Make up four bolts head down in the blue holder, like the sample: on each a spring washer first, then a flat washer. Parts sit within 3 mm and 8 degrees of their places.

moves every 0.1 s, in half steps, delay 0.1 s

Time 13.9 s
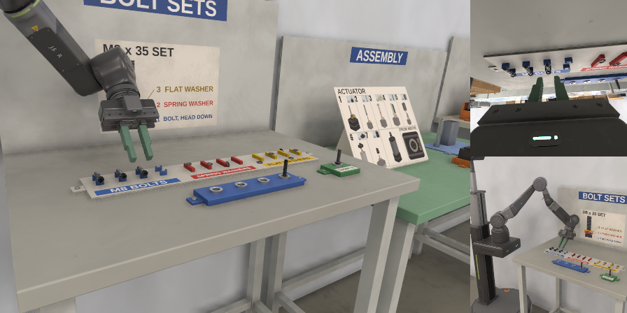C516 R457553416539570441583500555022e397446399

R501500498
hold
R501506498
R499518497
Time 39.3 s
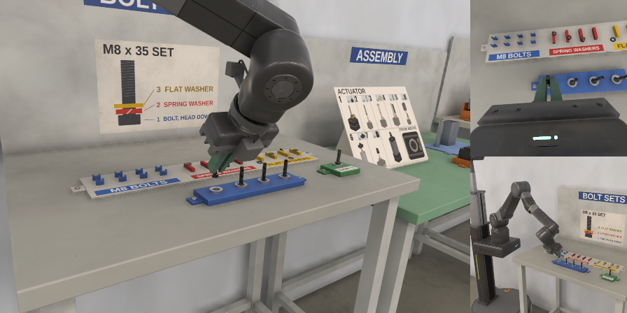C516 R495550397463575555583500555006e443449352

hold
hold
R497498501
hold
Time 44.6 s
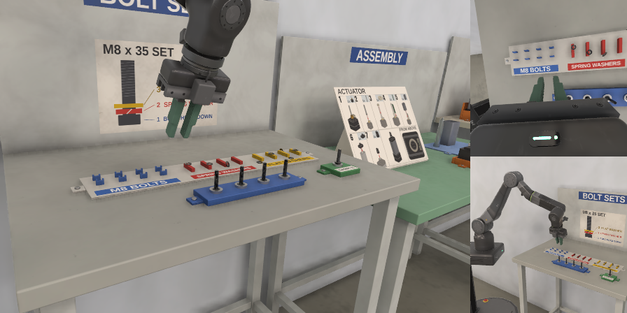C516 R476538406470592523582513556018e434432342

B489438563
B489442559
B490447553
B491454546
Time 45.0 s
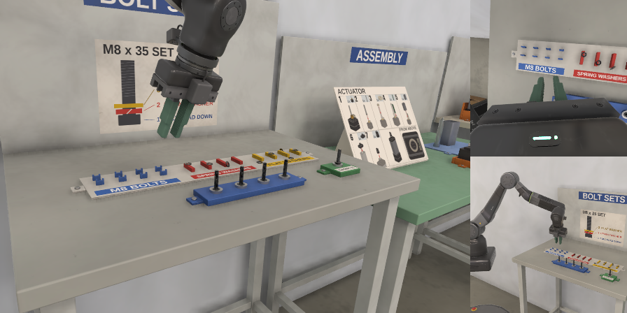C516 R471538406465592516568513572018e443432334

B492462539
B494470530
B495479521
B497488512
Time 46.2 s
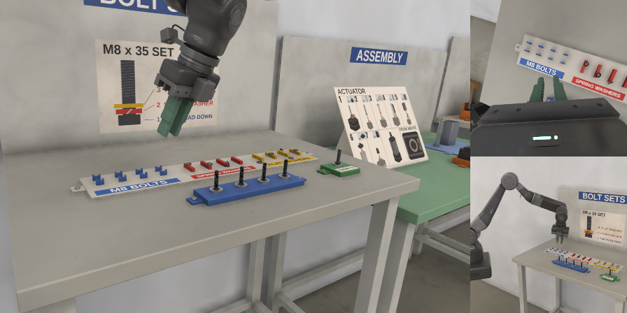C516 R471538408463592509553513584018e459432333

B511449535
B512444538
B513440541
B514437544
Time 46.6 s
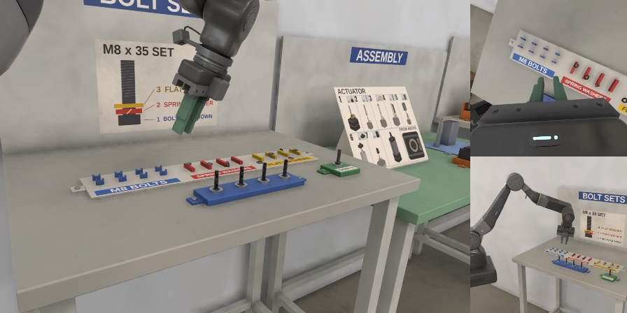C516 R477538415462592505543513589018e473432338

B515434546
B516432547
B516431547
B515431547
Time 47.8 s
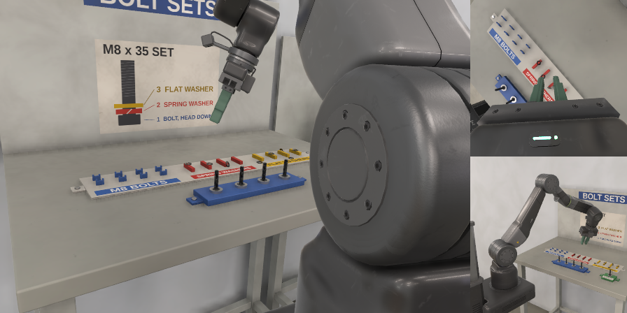C516 R491538443463592490505513599018e517432372

B508461526
B507468522
B505474518
B503481513
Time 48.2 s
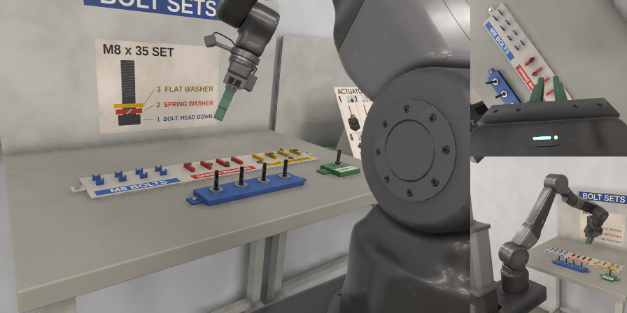C516 R493538451464592486495513599018e524432382

B502488508
hold
hold
hold
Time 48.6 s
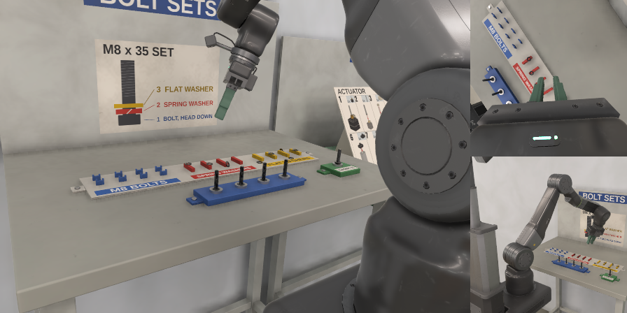C516 R493538453465592485493513599018e526432385

hold
hold
R489506483501504494505
R476514465503510486500
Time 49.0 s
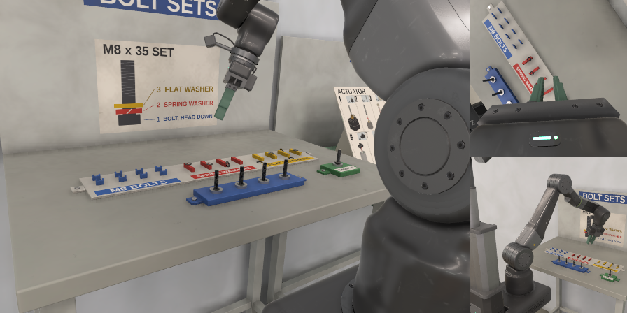C516 R493538453465592485493513599018e526432385

R462520447502518479500
R455528434505522473500
R452534432507524470500
R456538437508524472500
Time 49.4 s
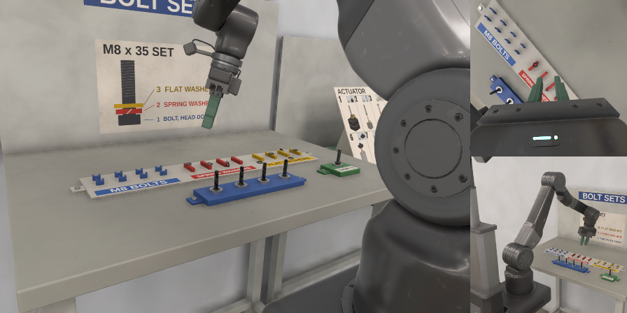C516 R485543443478597491506511599023e519429377

R470546457508522475500
R485550476507520479500
R496542491506514485500
R499526497504508493500
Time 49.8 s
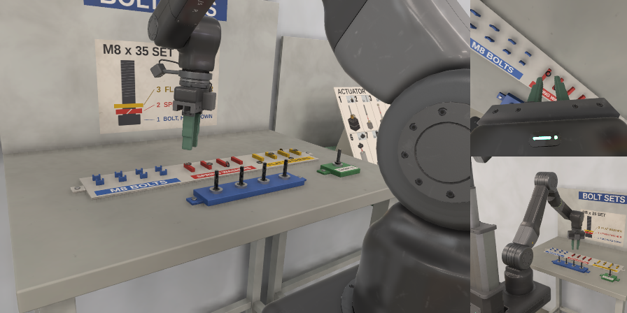C516 R478552433496600498524503597023e509431373

R501510498502504496500
hold
hold
hold
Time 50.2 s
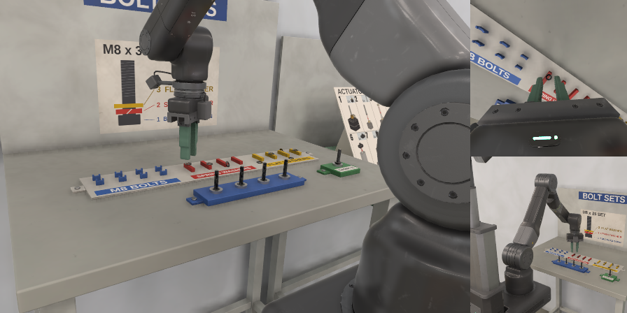C516 R478556433500600500528500596023e506432373

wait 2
R504500502
hold
R503498499
hold
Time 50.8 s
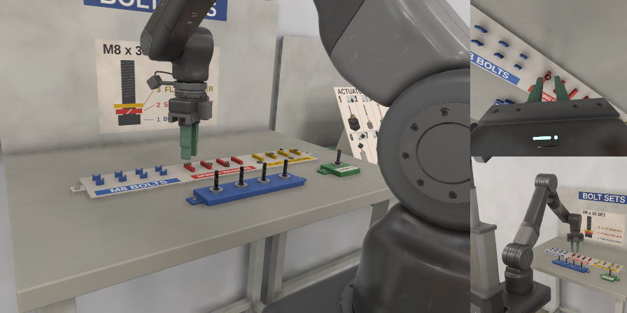C516 R478556434500600500528500596023e506433374

hold
R501510498
R499520497
R499520497
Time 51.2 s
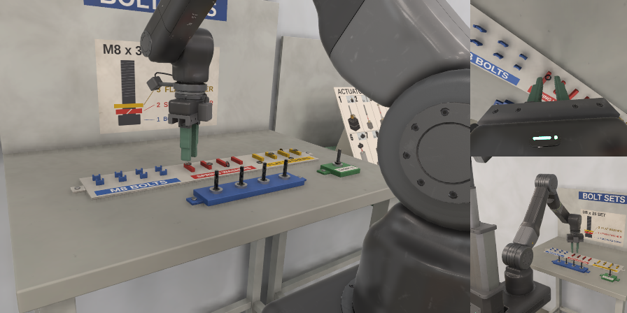C516 R478558433500600500528500596023e506433374

R501514498
R501508498
hold
R501500498500500500477
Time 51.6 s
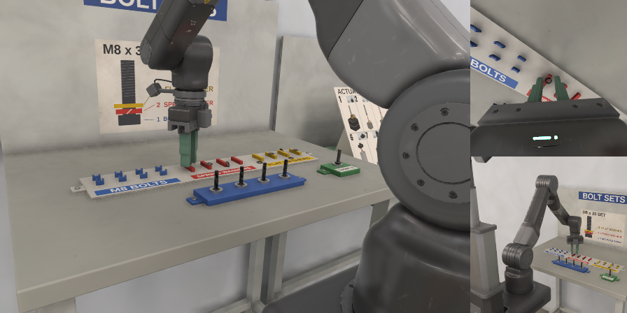C516 R478560433500600500528500596023e505434375

hold
hold
hold
hold
hold
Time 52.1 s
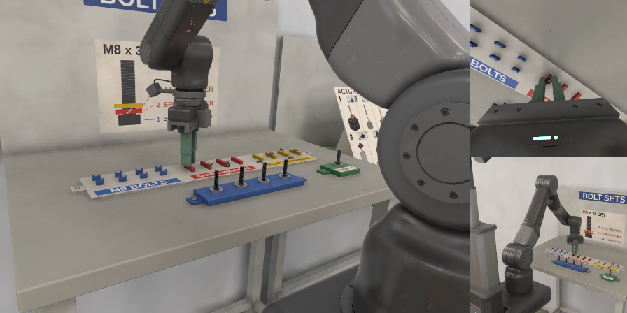C516 R478560433500600500528500596014e505435375

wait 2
R503478499
R504456493
R517444468
R530446439
R538458418
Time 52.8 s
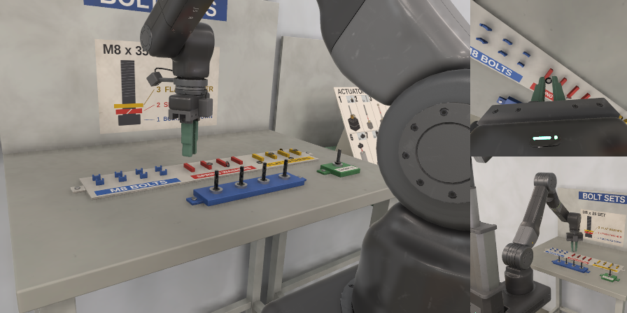C516 R480553431500600500528500596014e508430370

R544476408
R545484404
R545486406
R539496421
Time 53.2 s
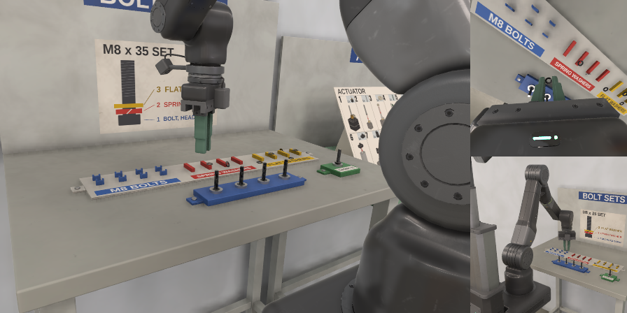C516 R489546411500600501528499596014e517419356

R530506439
R518514465
R508518484
R503514495
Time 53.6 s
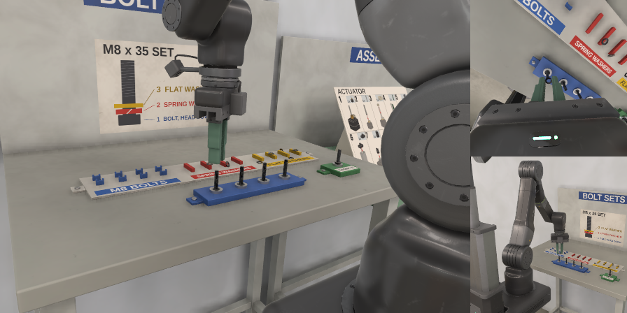C516 R495547398500600500528500596014e522415349

hold
hold
hold
R500504500
R500508500
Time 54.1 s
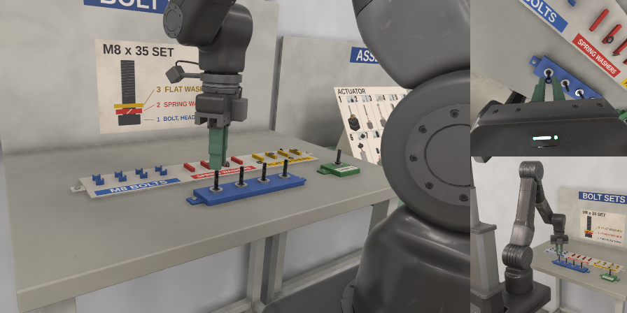C516 R495549397500600500528500596014e521416349

R500514500
R501518498
R501528498
R501534498
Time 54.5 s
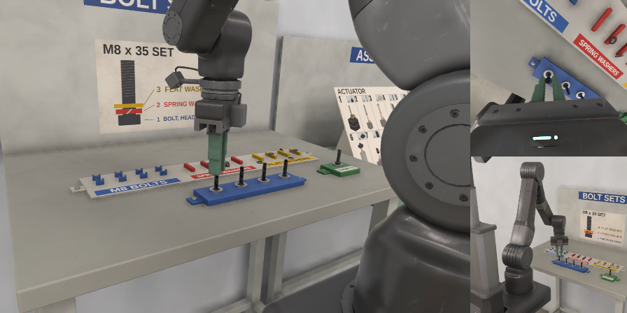C516 R495552398500600500528500596014e519417351

R501530498
R501522498500500500510
R503510499500500500507
hold
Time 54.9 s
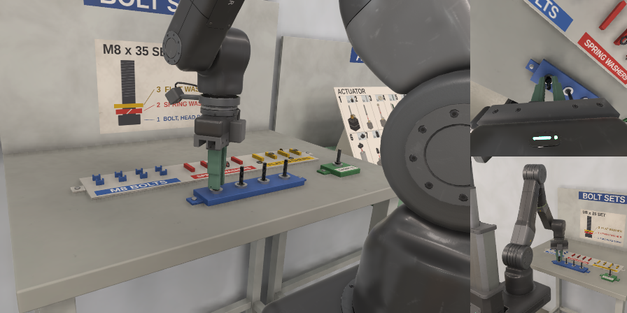C516 R495559397500600500528500596014e514420356

hold
R500500500
hold
hold
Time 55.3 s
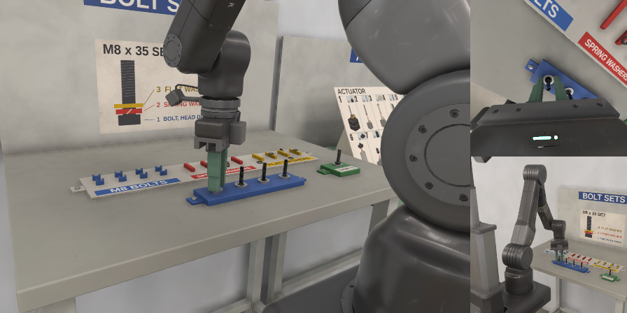C516 R495559398500600500528500596021e514420356

R501498498
hold
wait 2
R501476498500500500503
R501454503
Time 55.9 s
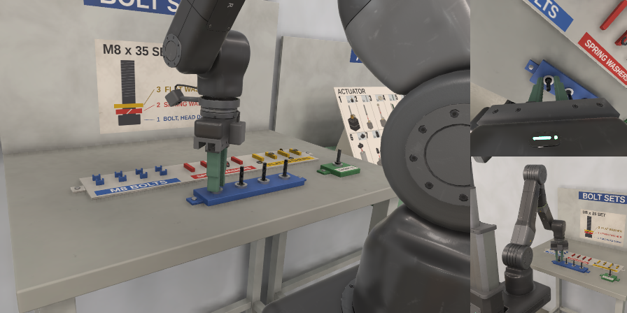C516 R495559398500600500528500596021e514420356

R498438521
R497440546
R492468575
R489502596
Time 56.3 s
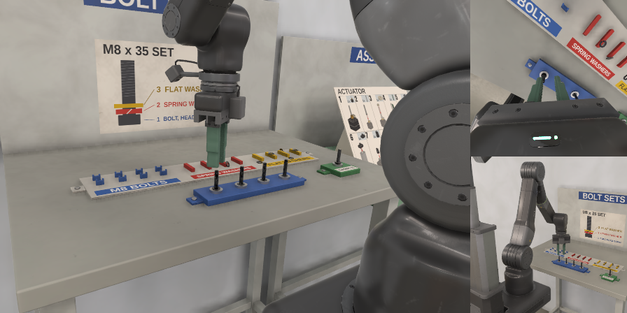C516 R494548403500600500528500596024e520416352

R486518605
R485520603
R488524588502502501500
R493528571
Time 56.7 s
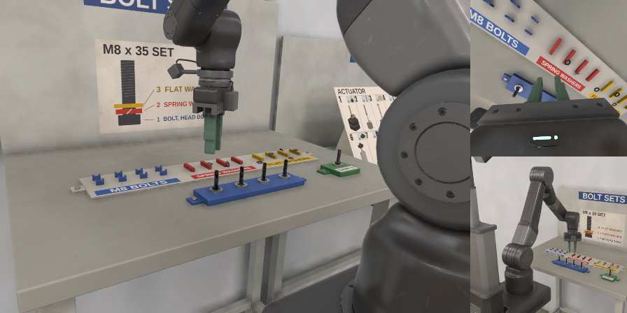C516 R492549422501600499528500596024e515424366

R497526541
R498522517
R498512504
hold
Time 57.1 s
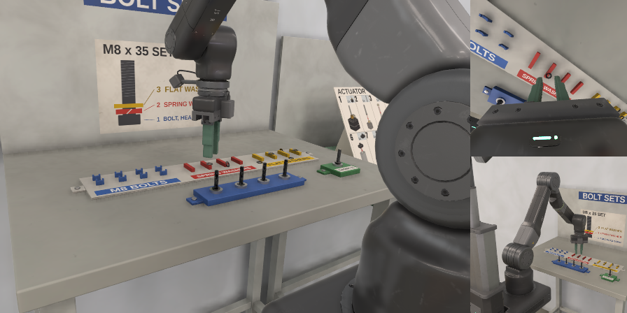C516 R490556435500600500529500596024e512430375

hold
hold
R502510496
R502518496
R501520498
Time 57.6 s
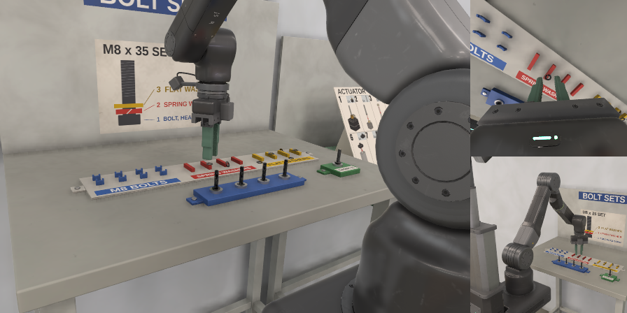C516 R490557435500600500529500596024e512431375

R501516498
R501508498
hold
R501500498500498500476
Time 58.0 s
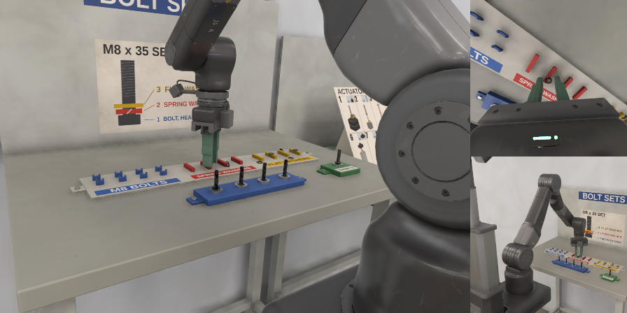C516 R490560435500600500529500596024e511433377

hold
hold
hold
hold
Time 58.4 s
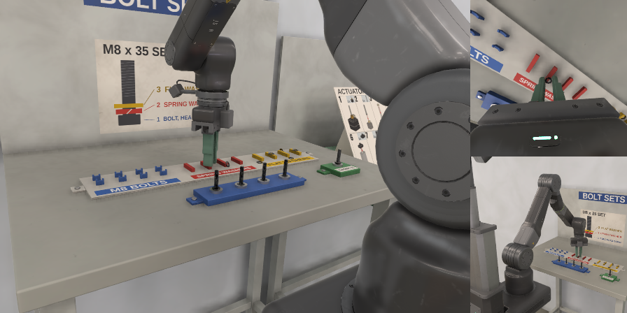C516 R490560435500600500528500596014e511433377

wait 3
R501482498
R503462495
R515446476
R528442451
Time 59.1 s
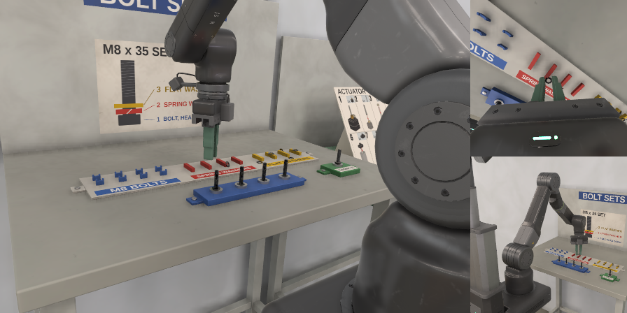C516 R490557435500600500528500596014e512431375

R539454430
R545474418
R548484417
R546486420
